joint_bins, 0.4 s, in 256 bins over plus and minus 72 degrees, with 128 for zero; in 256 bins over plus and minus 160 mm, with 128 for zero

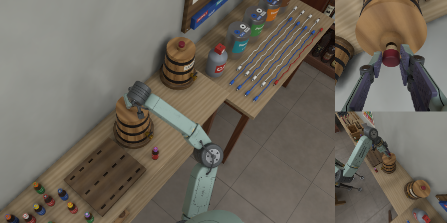R joints 36 117 -64 76 -85 101 -139, 810 80 275, 43 5 -90, -11 99 0, 30. Torso joints 612. Base. Camera 62 181 1496, 48 -17 -86, -24 -97 6

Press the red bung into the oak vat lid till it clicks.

129 126 127 131 127 127 129 40 128 128 128 128
